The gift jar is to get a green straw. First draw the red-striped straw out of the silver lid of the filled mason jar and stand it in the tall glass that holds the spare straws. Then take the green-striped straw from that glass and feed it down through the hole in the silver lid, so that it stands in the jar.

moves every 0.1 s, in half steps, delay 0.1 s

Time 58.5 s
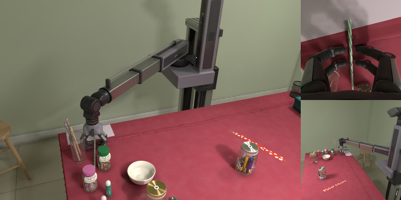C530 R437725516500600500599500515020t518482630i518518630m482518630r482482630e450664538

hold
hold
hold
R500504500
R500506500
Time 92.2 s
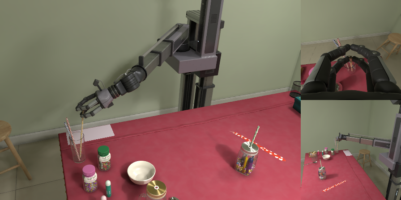C530 R430663502415544470470508595000t519493646i518506645m482509647r482490647e491636543

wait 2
Rt500500499i500499499m500496498r500503498
Rt500493500i500507500m500504499r500496499
Rt500485501i500516501m500513500r500488500
Rt500484501i500518501m500516500r500485500
hold
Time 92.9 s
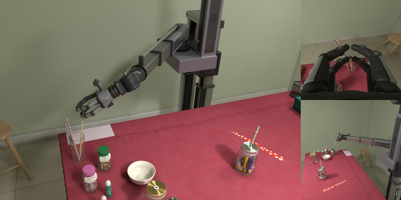C530 R430663502416544470471508595009t519486646i518511645m482512646r482487646e491635543

Rm500507500
hold
hold
hold
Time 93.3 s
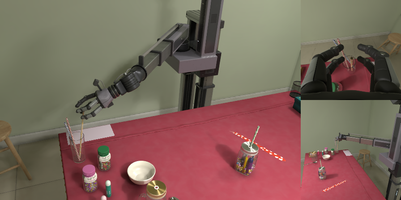C530 R430663502416544470470508595033t519475646i518525646m482525647r482475646e491635543

hold
R500496500
R500484500e500486500
R500468500e500468500
R500454500e503458501
R500442500e503454501
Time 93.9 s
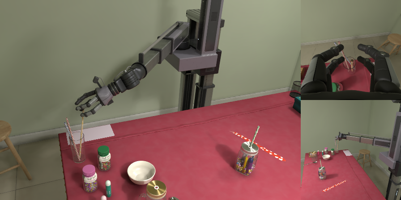C530 R430658502415544470470508595033t519475646i518525646m482525647r482475646e491632543

R500442500e503454501
R500446500e503456501
R500448500e503454501
R500450500e500456500
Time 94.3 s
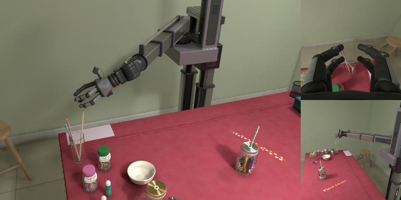C530 R430647502415543470470508595033t519475646i518525646m482525647r482475646e491622544

R500458500e498454501
R500474500e497468499
hold
hold
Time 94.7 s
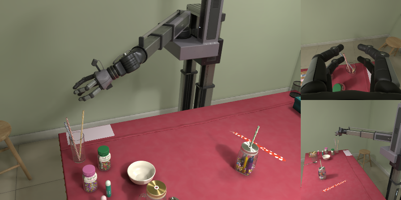C530 R430640502415544470470508595033t519475646i518525646m482525647r482475646e491613543

hold
hold
hold
hold
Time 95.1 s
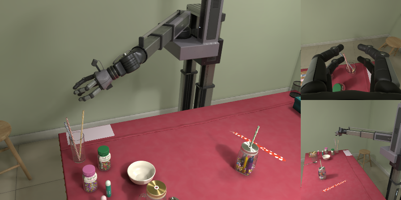C530 R430640502415544470470508595033t519475646i518525646m482525647r482475646e491613543

hold
hold
hold
hold
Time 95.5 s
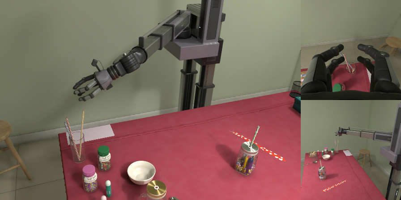C530 R430640502415544470470508595033t519475646i518525646m482525647r482475646e491613543

done
